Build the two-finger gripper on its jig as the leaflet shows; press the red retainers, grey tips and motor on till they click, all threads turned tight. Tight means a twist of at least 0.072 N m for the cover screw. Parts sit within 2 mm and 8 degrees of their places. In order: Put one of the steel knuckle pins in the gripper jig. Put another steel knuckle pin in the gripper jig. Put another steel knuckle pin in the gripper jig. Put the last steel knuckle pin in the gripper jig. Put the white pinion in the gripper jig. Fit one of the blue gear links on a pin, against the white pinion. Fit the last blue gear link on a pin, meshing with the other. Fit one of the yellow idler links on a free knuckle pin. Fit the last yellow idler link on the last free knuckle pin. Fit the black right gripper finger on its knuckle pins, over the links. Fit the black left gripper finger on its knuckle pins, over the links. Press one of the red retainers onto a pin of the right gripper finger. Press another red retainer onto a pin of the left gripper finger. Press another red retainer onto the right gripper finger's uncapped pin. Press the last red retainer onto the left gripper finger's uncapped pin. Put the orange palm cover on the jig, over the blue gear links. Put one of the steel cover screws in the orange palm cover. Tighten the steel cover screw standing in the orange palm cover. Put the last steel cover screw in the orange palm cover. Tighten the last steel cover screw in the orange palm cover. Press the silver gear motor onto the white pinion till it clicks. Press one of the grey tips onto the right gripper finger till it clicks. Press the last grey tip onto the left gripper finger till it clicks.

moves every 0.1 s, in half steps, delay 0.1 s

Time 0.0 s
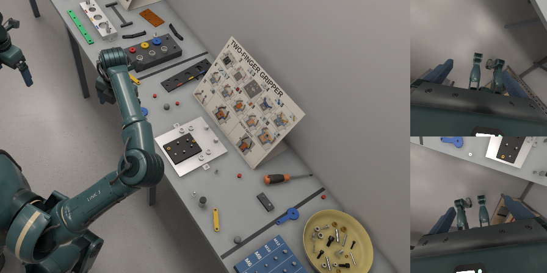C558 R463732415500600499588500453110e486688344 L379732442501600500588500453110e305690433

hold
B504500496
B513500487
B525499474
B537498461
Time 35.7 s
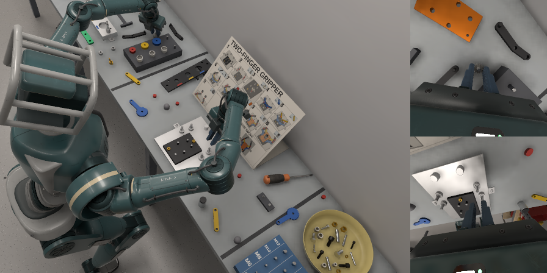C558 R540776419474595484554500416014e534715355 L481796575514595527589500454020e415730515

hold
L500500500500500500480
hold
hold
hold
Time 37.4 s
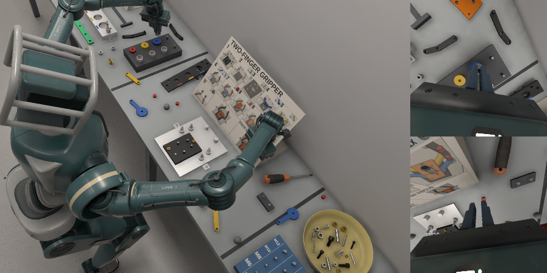C558 R580776402496600497544499410014e536717345 L486777551507597524598497482006e411715513

R543500482503502494500 L521502376490452499500
R527500489502502496500 L521502376490452501500e527474486
R512500495 L521500374492454503500e536472481
R504500500500500498500 L521500374492454503500e542476478
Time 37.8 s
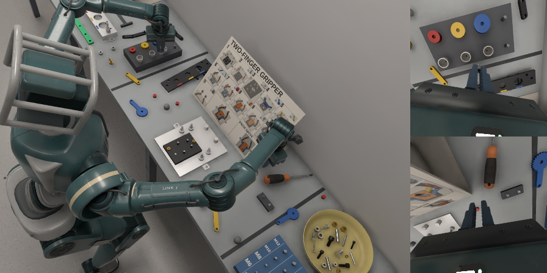C558 R587776399499600499542500409014e536718345 L490777524499598519598497518006e417710510

R500502500 L521502376494452503500
L519502376494452503500
R500500500 L519500376496452502500
L521500376496452504500
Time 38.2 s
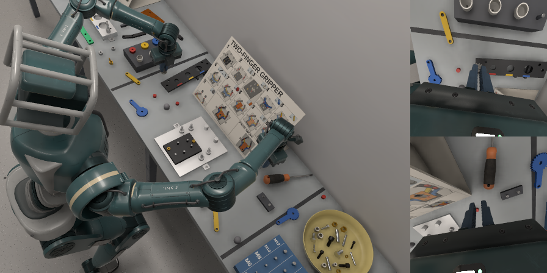C558 R587776399499600499542499409014e536718345 L495777493491599513583500556006e428706504

L521500376496454504500e564482454
L521500376498454504500e563480446
L521500378501452506500
L521500378501452506500
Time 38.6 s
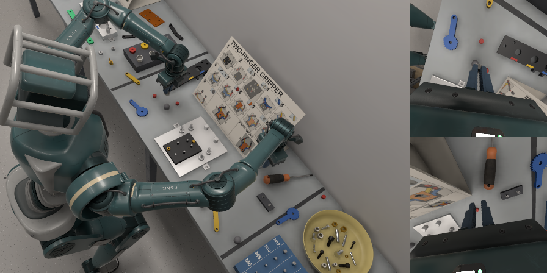C558 R587776399499600499542499409014e536718345 L500777469484598508562503579006e442702493

L519500376501454506500
L519500376503454506500
L521500376505452508500
L521500378505454508500e553502415
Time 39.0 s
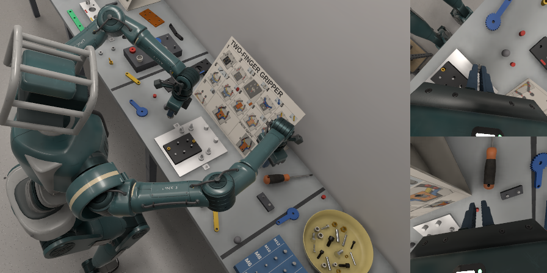C558 R587776399499600499542499409014e536718345 L504777441477597503529504595006e456703477

L518500386505458508500e545504416
L517500398505462508500e535510424
L513512421503470506500
L509524445502480504500
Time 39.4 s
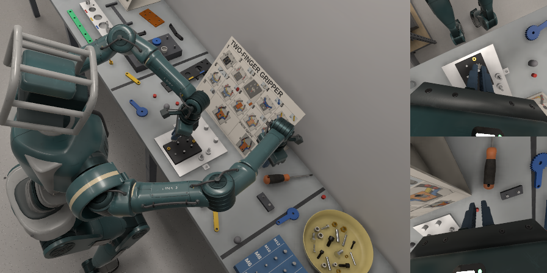C558 R587776399499600499542499409014e536718345 L508778419471596499501501600006e464705460

L505534469500488502500
L503540488500494500500
L502536498
L500528500
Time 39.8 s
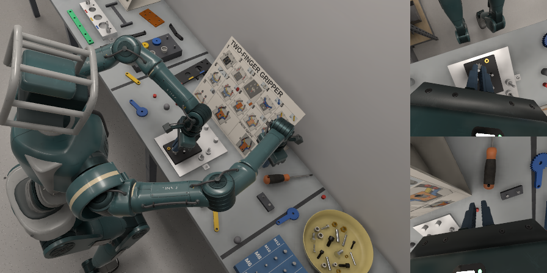C558 R587776399499600499542499409014e536718345 L509786414470595498495501600006e467710457

L500514500e504514504
hold
hold
hold
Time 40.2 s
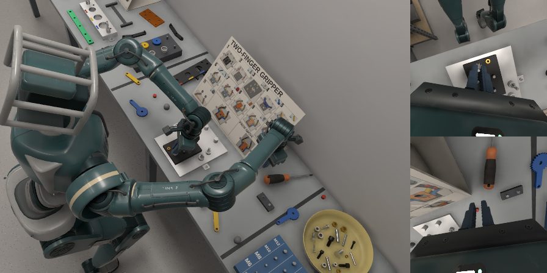C558 R587776399499600499542499409014e536718345 L509788414470595498496501600006e468711457

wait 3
L500502500
L502508500502500498500
L504510498
L502510498
L502510500
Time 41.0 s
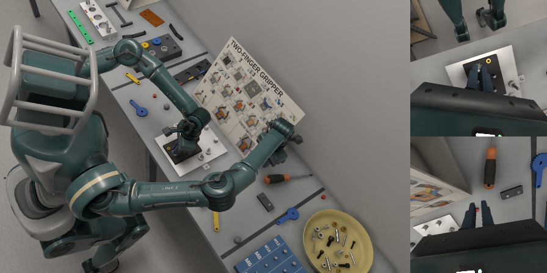C558 R587776399499600499542499409014e536718345 L509789414471596499496500600006e468712457

L500510500
L500510500
hold
hold
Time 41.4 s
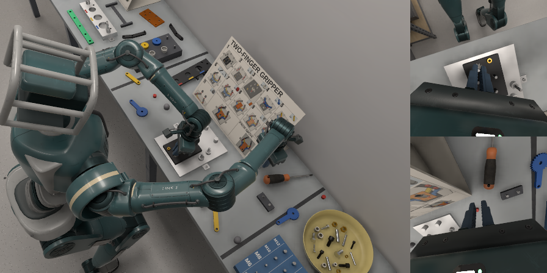C558 R587776399499600499542499409014e536718345 L510791414471596499496500600006e468713457

L500504500500500500510
L500504500500500500507
L500502500
hold
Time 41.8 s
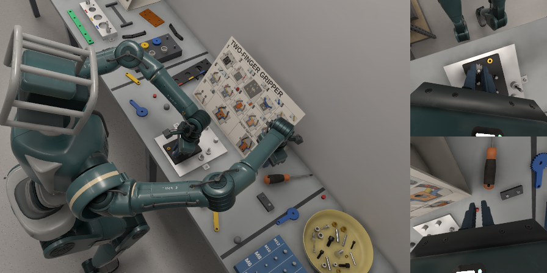C558 R587776399499600499542499409014e536718345 L509791414471596499496500600013e468713457

L500494500
L500476500
L498460504500502500500
L488464517498506498500
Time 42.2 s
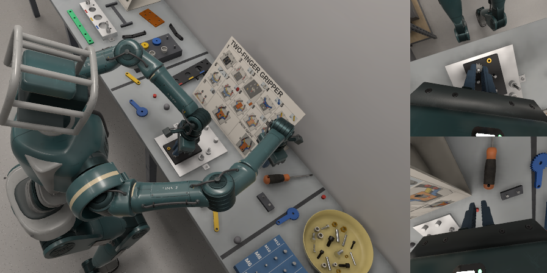C558 R587776399499600499542499409014e536718345 L509787415471596499496500600013e467711457

L475478534495514494500
L459490560493524491500
L445498579493532489515
L438500588493536487500
